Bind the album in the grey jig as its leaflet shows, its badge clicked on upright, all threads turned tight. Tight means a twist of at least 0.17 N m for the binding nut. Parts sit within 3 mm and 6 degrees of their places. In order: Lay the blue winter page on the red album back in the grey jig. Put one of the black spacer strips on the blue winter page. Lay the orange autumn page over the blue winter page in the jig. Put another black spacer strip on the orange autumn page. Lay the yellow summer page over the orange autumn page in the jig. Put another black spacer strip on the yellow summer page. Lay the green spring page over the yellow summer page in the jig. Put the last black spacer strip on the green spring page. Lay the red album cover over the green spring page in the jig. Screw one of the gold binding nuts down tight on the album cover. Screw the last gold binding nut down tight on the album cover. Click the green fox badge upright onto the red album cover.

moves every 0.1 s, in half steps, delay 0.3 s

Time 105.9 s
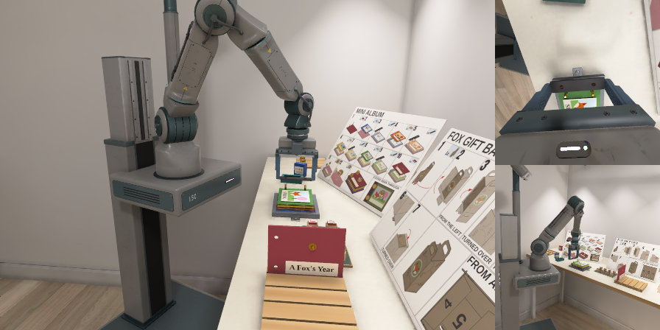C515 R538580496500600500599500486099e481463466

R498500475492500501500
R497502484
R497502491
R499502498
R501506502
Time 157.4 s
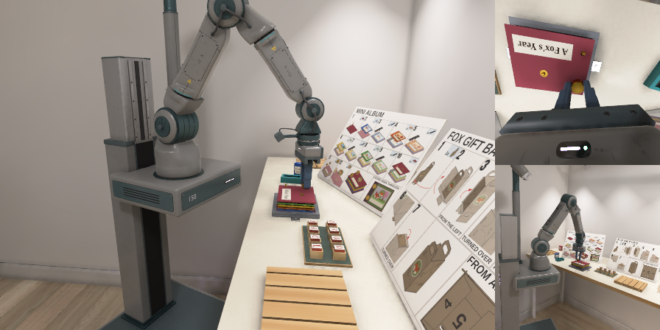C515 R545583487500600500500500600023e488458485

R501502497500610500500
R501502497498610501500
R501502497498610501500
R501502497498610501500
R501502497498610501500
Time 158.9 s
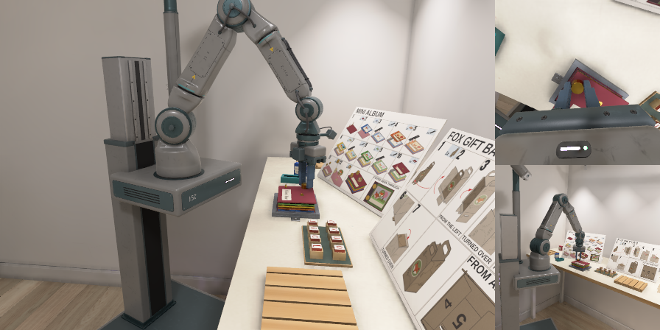C515 R545583488500600500556500417023e492457507

R499500498500496500515
hold
hold
R501486502500496500500
R501470504499490498500
R509464514498476494500
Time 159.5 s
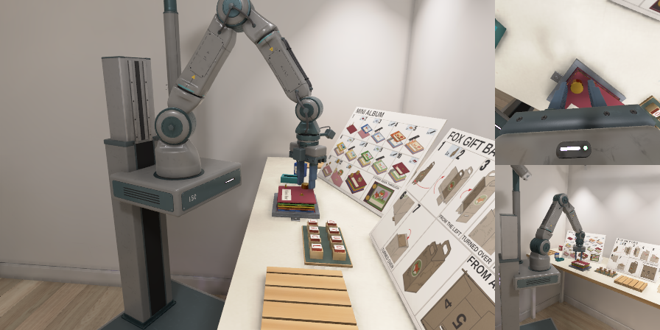C515 R545583487501600500557500418038e492457506

R519468529494462489500
R531474551490444484500
R537478570490430482500
R542482583487424481500
R542486589484420478500
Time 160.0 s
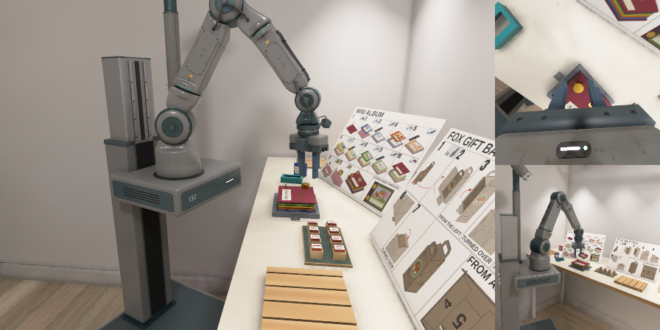C515 R548576492507600498574494433038e486454508

R538488595483418476500
R534490596481418477500
R530492598480418479500
R528494603477418483500
R524496604476418485500
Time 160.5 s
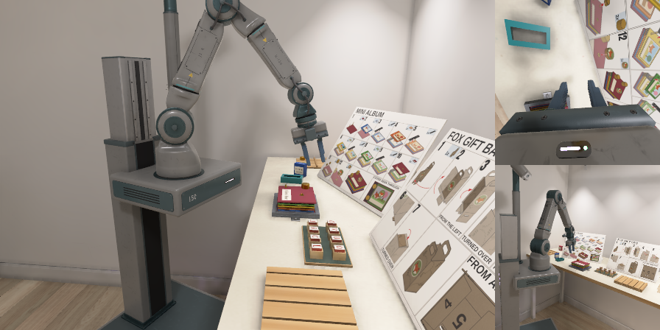C515 R560571518531595497595469511038e482451515

R520496605474418488500
R516498605474418488500
R514498605476418487500
R510502607476418487500
R508502607476418487500
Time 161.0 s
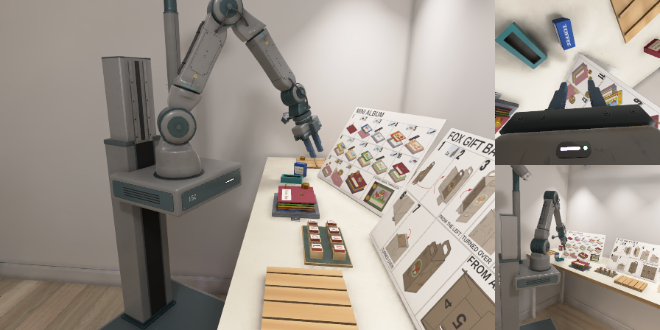C515 R566570547543590505553470580038e483453524

R504506609476416492500
R501508606475416496500
R499510600473418503500
R495514599474418509500
R492518598476418515500
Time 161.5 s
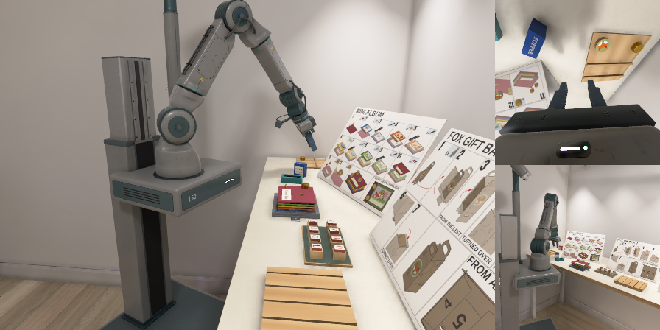C515 R568571574543589517484488598038e489457527

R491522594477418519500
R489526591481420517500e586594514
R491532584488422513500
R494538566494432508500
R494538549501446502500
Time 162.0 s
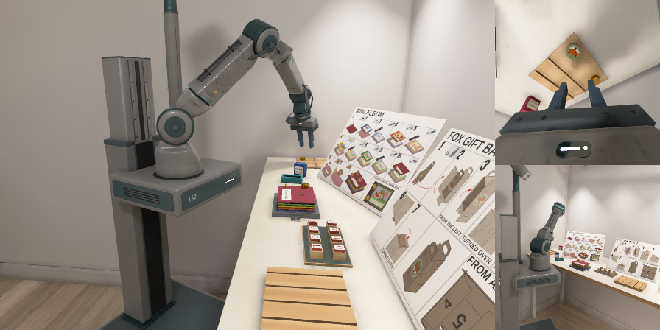C515 R566576600517597519420502560038e511473526

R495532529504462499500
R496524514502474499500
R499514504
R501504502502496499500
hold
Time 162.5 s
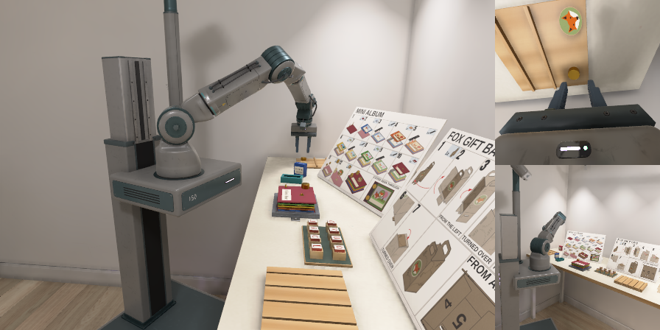C515 R565585614502598520401500513038e524493531

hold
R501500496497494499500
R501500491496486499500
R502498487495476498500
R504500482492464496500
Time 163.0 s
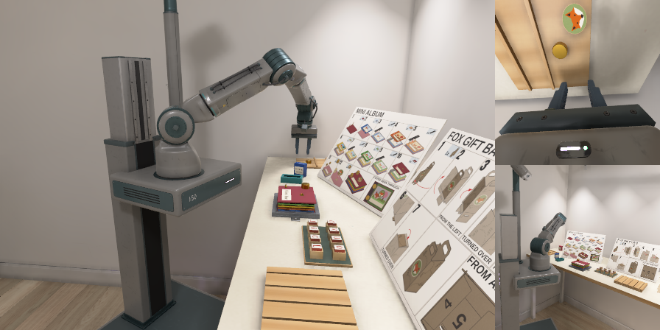C515 R565586614502598520400500508038e525495531

R506500475488452496500
R510500469488442496500
R510500467488438496500
R510500467485440495500
R508500474487448494500
